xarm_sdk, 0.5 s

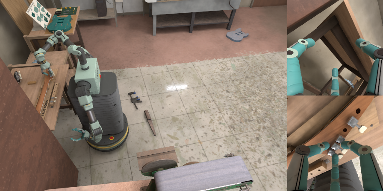R 462 -226 925, -3 -3 -100, -89 -45 4, 32, tips 0 -24 146, 21 12 147, -21 12 147. L 225 320 629, 82 -1 57, -57 -6 82, 104, tips 0 60 146, 52 -30 147, -52 -30 147. Base. Camera -398 1419 2339, -4 -66 -75, -100 9 -3
right.set_servo_cartesian([461.5, -225.5, 925.4, 177.4, -0.7, -63.0])
right.set_gripper_position(192)
right.move_thumb(0.0, -23.8, 146.0)
right.move_index(21.4, 11.8, 147.1)
right.move_middle(-20.8, 11.9, 146.6)
left.set_servo_cartesian([225.4, 320.3, 629.1, 55.5, -3.4, 91.4])
left.set_gripper_position(621)
left.move_thumb(0.0, 60.0, 146.5)
left.move_index(51.9, -30.0, 146.6)
left.move_middle(-51.7, -29.9, 146.6)
base.move(0.0, 0.0, 0.0)

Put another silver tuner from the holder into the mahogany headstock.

right.set_servo_cartesian([447.3, -169.9, 947.5, 177.6, -0.5, -67.8])
right.set_gripper_position(193)
right.move_thumb(0.0, -23.4, 146.0)
right.move_index(21.2, 11.6, 147.2)
right.move_middle(-20.5, 11.9, 145.9)
left.set_servo_cartesian([225.4, 320.3, 629.1, 55.6, -3.3, 91.4])
left.set_gripper_position(625)
left.move_thumb(0.0, 59.8, 146.5)
left.move_index(52.2, -30.1, 146.6)
left.move_middle(-52.0, -30.0, 146.6)
base.move(0.1, 0.0, 0.0)
